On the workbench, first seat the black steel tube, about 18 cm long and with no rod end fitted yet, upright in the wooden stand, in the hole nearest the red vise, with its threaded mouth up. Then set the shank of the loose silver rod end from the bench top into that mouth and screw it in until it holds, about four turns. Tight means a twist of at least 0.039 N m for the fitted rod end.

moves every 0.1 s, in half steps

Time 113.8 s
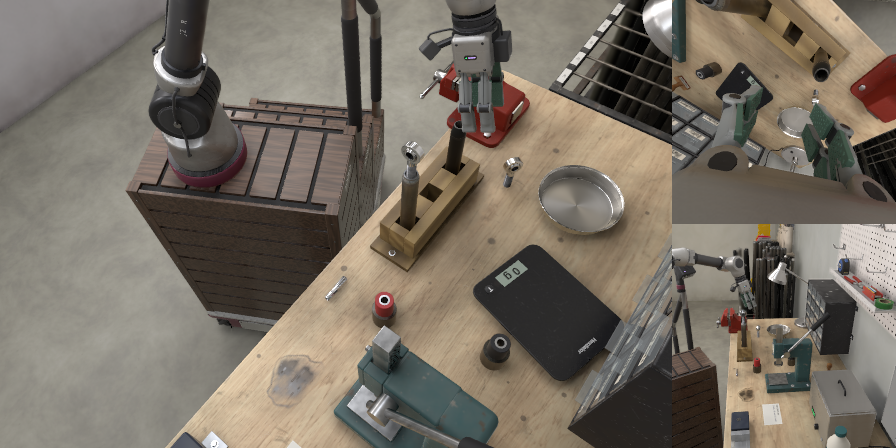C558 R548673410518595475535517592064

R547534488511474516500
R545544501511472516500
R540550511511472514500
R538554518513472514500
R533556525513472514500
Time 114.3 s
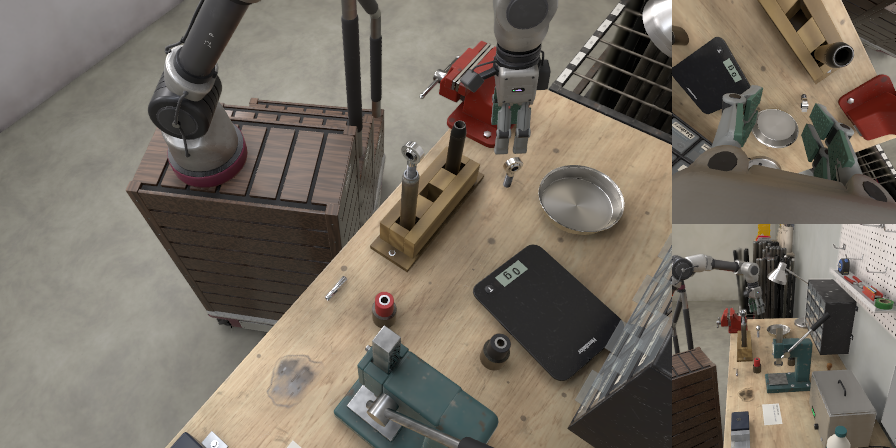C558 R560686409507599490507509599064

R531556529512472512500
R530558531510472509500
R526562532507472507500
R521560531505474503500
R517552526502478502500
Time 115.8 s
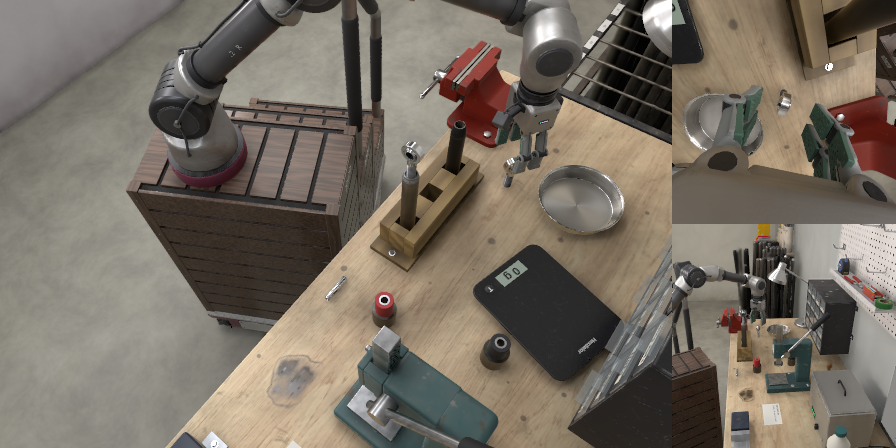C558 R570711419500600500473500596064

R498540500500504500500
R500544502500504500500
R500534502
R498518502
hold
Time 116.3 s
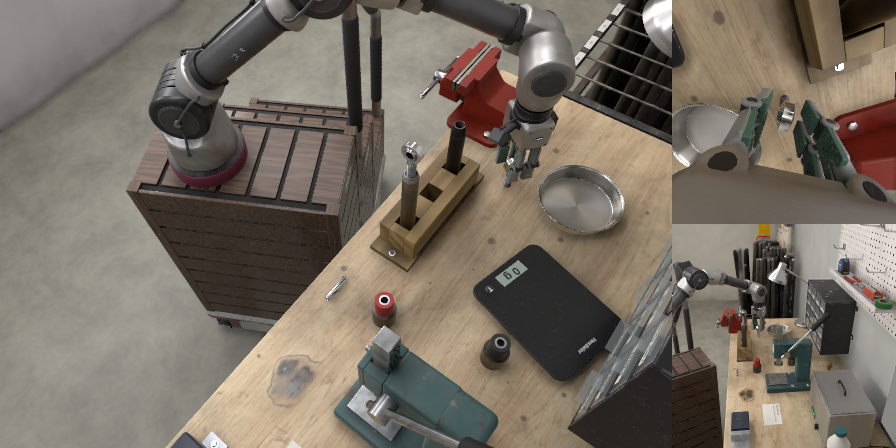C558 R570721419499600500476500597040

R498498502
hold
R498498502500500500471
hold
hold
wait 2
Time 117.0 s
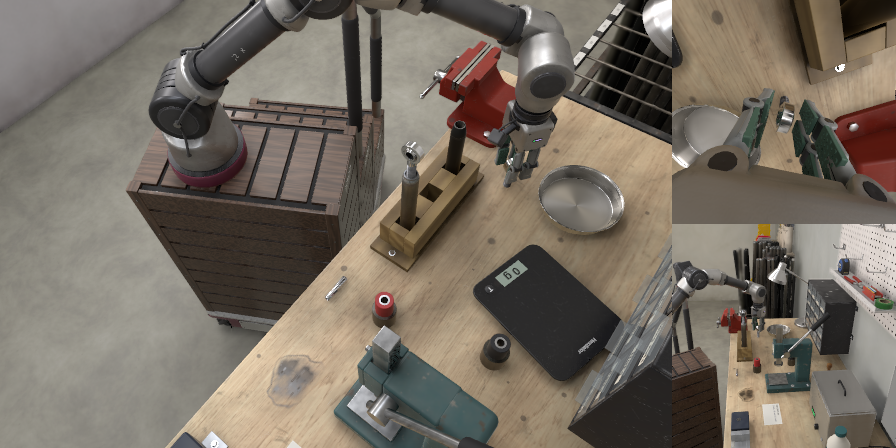C558 R570721419499600500476500597028

hold
hold
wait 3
R498486502
R496470503500496498504
R494446501500488498500
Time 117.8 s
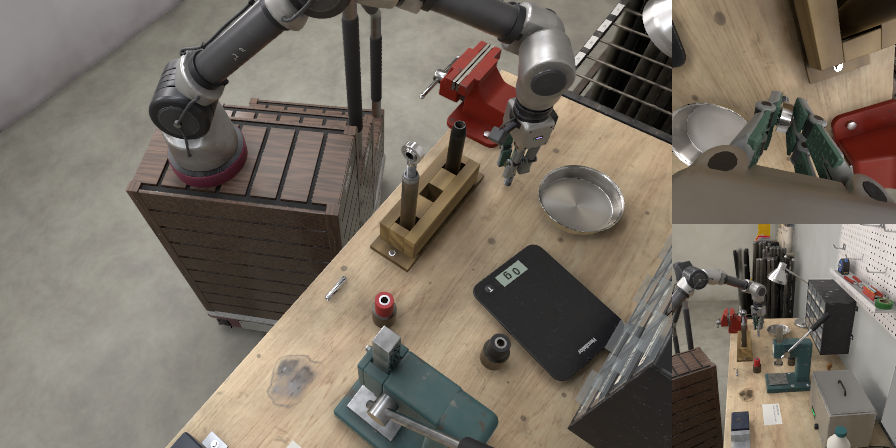C558 R570719419500600500474500597017

R490426502500482500500
R486410502500474500500
R480400503500468500500
R472398505500466500500
R466400504500466500500
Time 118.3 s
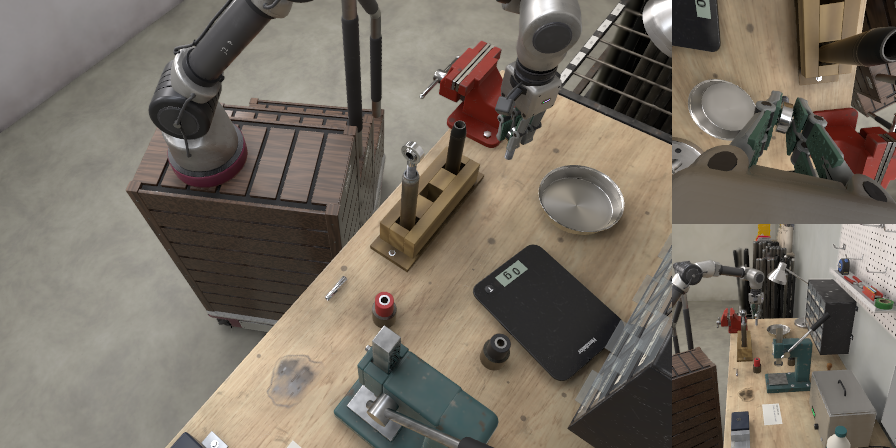C558 R566695419501600500451500587017

R456404503500464502500
R446410503500464502500
R436424505500466500500
R430438506500468500500
R432458505498470502500
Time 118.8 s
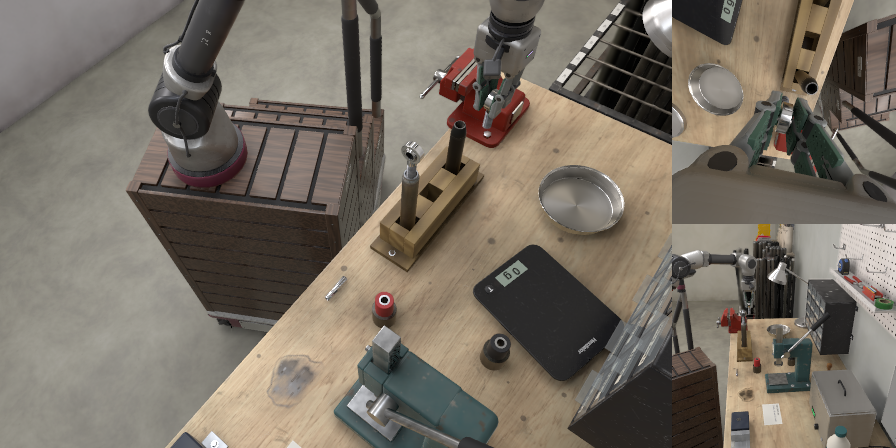C558 R551674420501600501426500567017

R440478504498476502500
R456492503500484502500
R474496502500490500500
R489498504
hold
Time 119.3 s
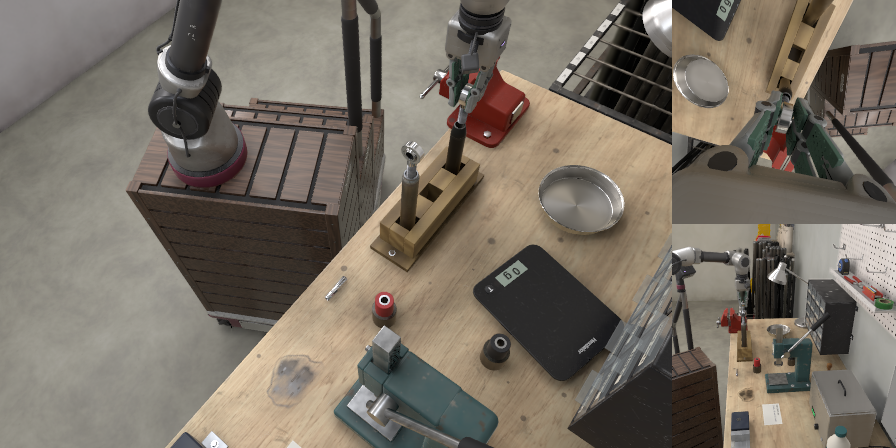C558 R541671420500600500417500556017

hold
R498496502
hold
R496500503
R496506501
R496508501
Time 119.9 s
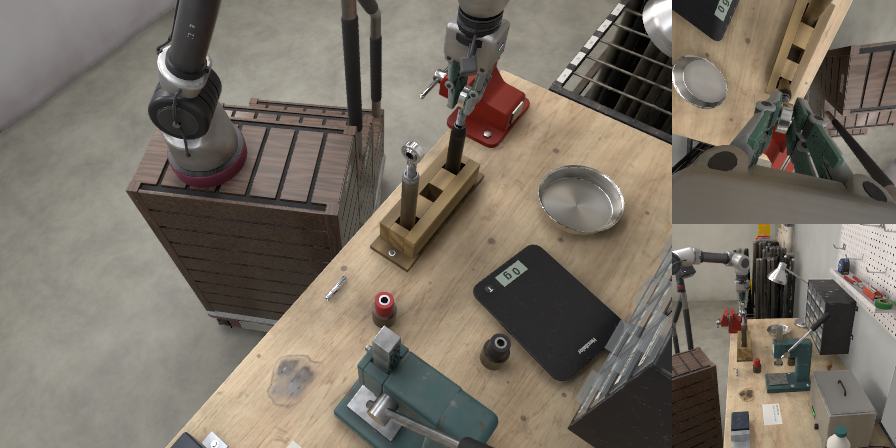C558 R541673420500600500417500556017

R498506502500494500500
R499502504500464500500
R499502504500432500500
R499504504500416500500
R501504504500412500500
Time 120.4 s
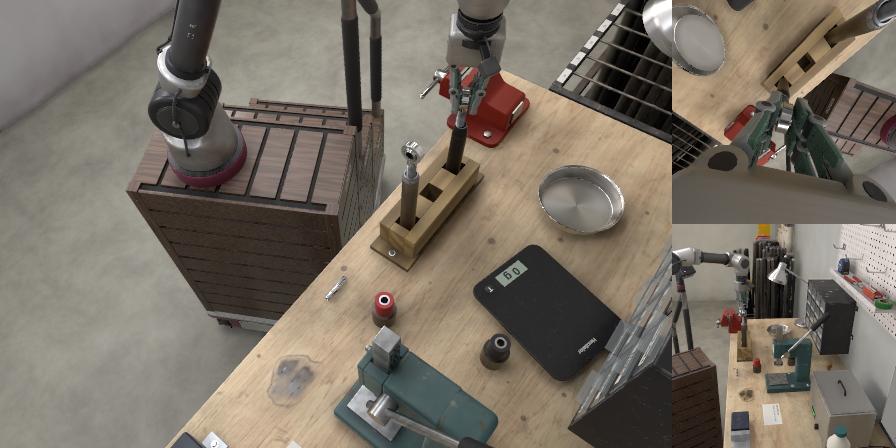C558 R540673420500600500400500508017

R501504504500412500500
R501506504502412500500
R498506502500412500500
R498506502500418500500
R498510502500448500500
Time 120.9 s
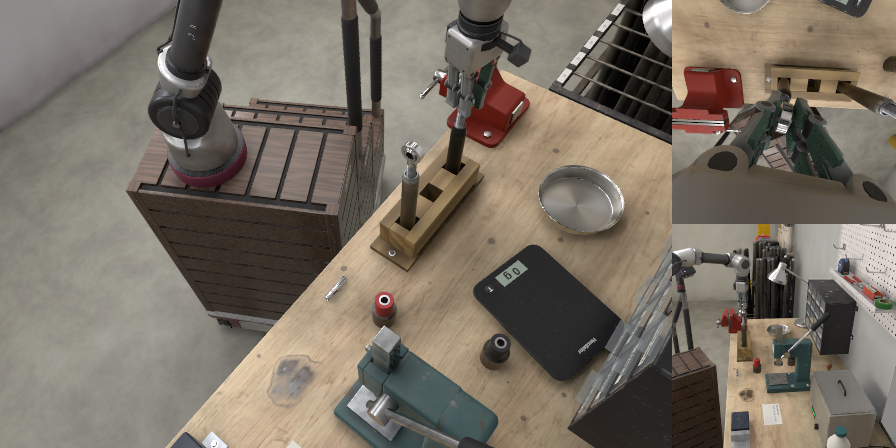C558 R541675420499600501423500436018

R498506502
R498500502498496500500
hold
hold
R498500502500544500500
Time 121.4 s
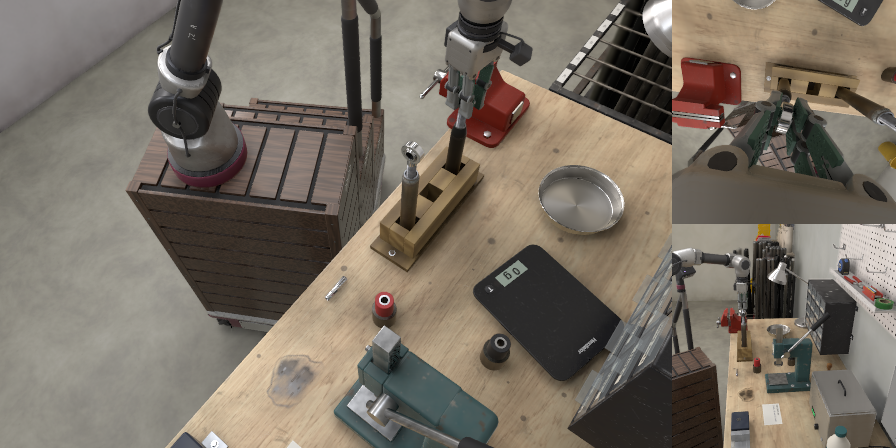C558 R541675420499600501423500436017

R498500502500588500500
R498500502498602500500
R498500502498604500500
R498500502500604500500
R498500502500604500500
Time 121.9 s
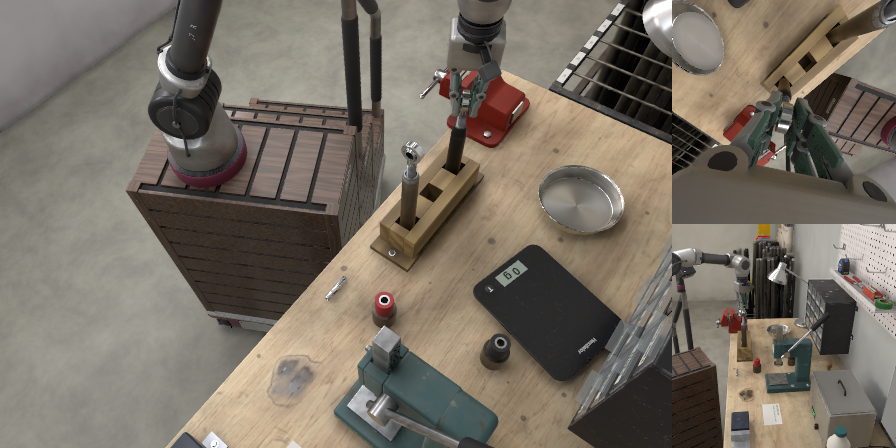C558 R541675420499600501403499525017

R499500504500604500500
R499500504500604500500
R499500504500604500500
R498500502500604500500
R498500502500606498500
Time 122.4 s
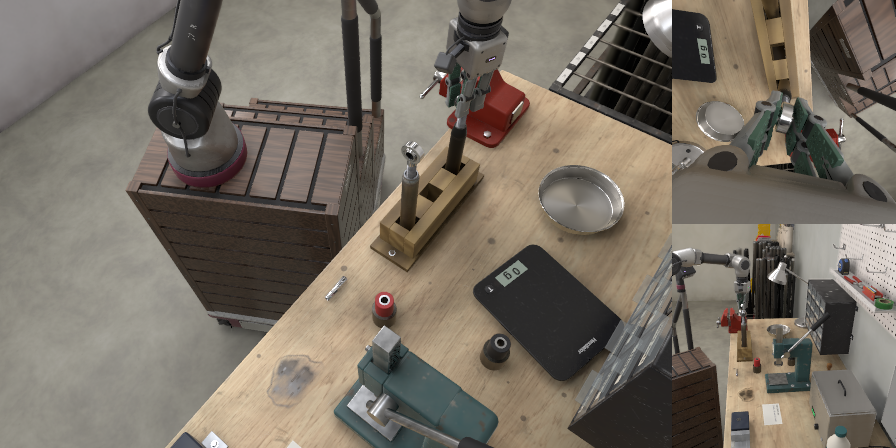C558 R541675420500600500466499594017

R498500502500606498500
R499500504500604498500
R501500504500604500500
R500500502500604498500
R500500502500604498500
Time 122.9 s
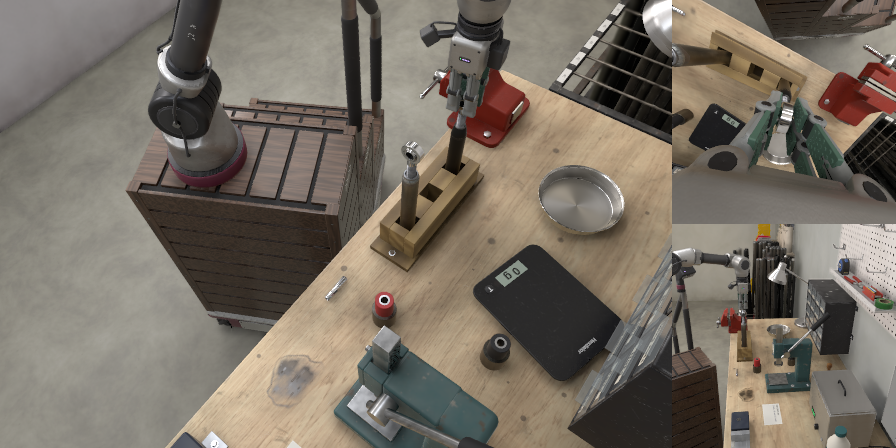C558 R541675420500600500559500581017

R498500502500604498500
R500500502500604498500
R500500502500604498500
R500500502500604498500
R498500502500604498500
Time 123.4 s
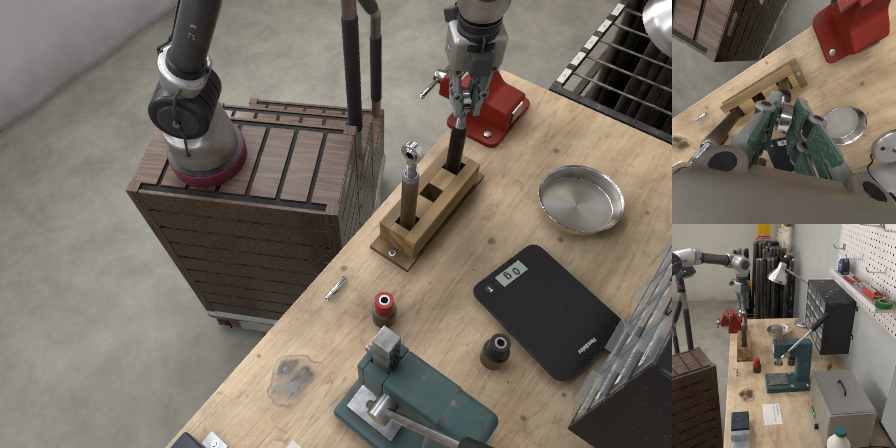C558 R541675420499600500600501498017

R498500502500606498500
R498500502500606498500
R501500504500604498500
R501500504500604498500
R500500502500604498500
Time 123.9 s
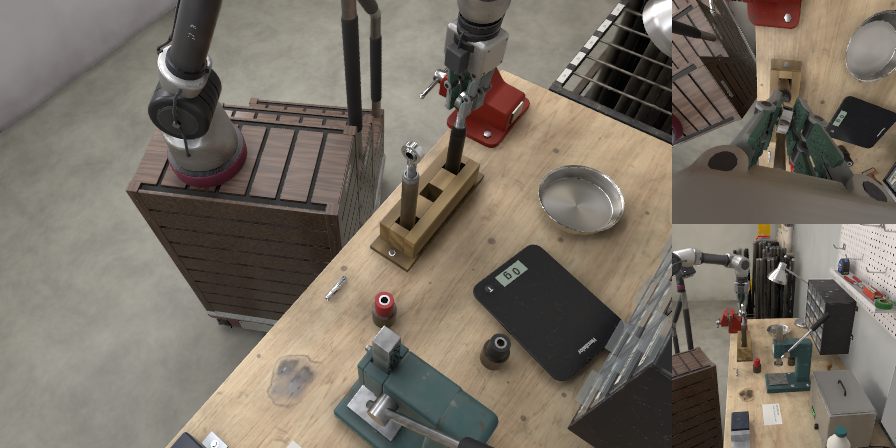C558 R541675420499600500554501416017

R498500502500604498500
R498500502500598498500
R500500502500562498500
R500500502
hold
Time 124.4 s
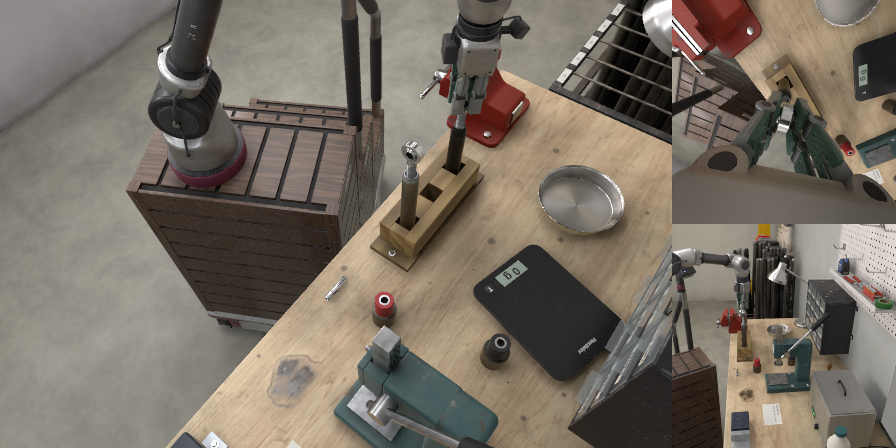C558 R541675420499600500502501400017

hold
R498502502500502498530
hold
hold
R500502502
hold
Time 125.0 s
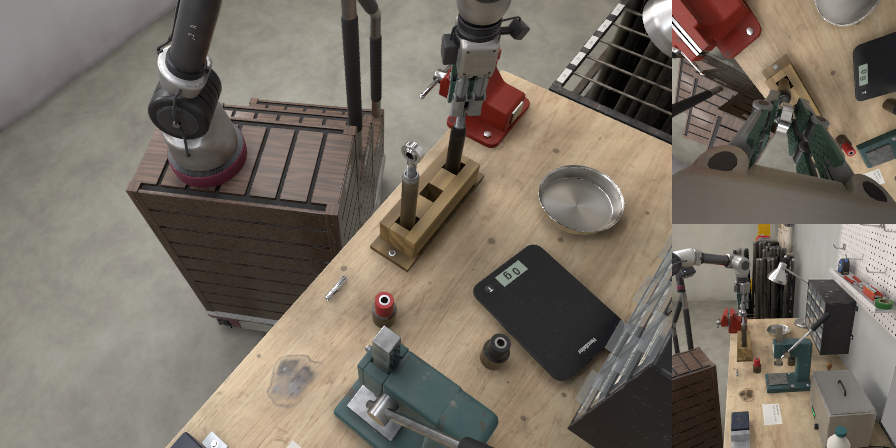C558 R541676420499600501501501400032

hold
hold
hold
R499496504498476500500
R499494504498434500500
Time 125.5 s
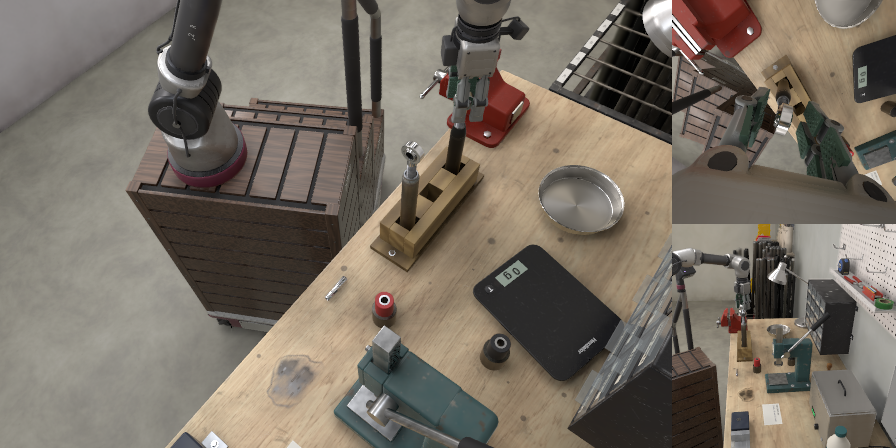C558 R541676420500600500508500400048

R498492502500404500500
R498494502500396500500
R498496502500396500500
R498496502500396500500
R498496502500394500500
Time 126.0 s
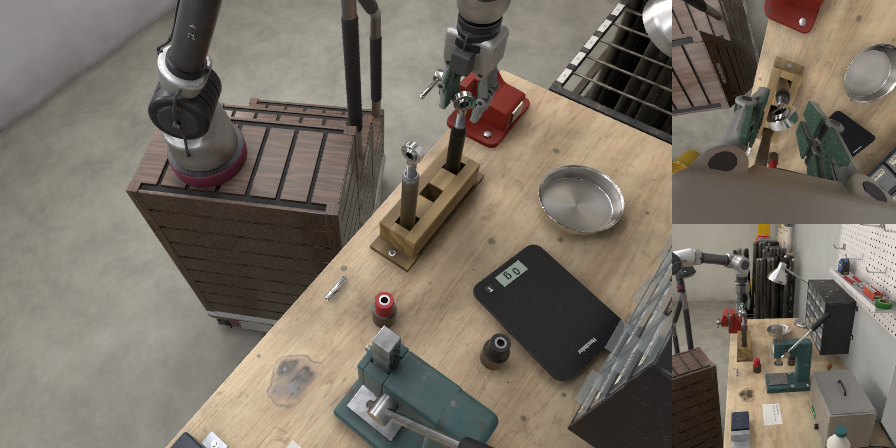C558 R541675420500600500586500448048

R498496502500394500500
R498498502500396500500
R498498502500396500500
R497496505500394500500
R497496505500394500500
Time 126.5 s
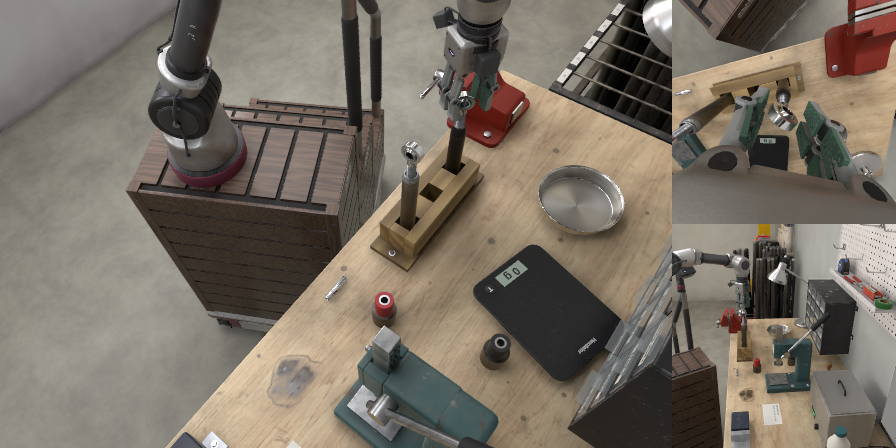C558 R541675420500600501590500545048

R498498502500396500500
R498498502500396500500
R498496502500396500500
R498496502500394498500
R498498502500394498500
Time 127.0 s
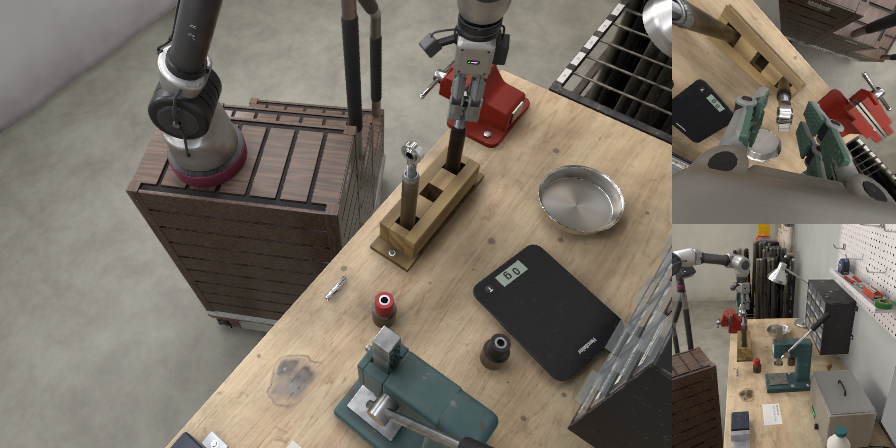C558 R541675420500600501511499599048

R498496502498396500500
R498496502498396500500
R499498504500394500500
R496498503500394500500
R498496502500396500500
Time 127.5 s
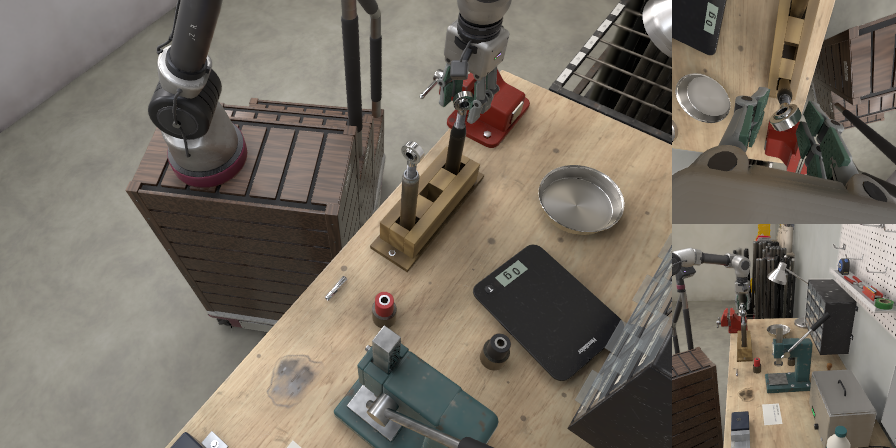C558 R541676420500600501422499563048

R498496502500396500500
R498498502500396500500
R496498503500396500500
R496496503500394500500
R499496504500394500500
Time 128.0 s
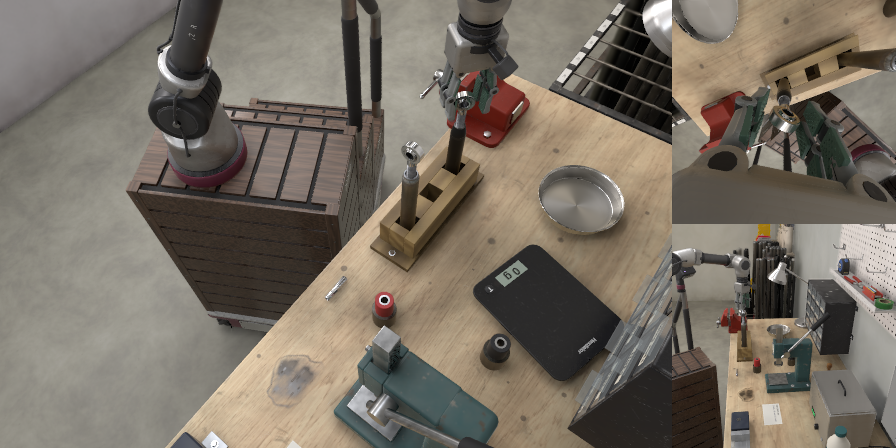C558 R541675420499600501405499469048

R499496504500396500500
R498498502500396500500
R498496502500394498500
R498496502500418500500
R498496502500462500500
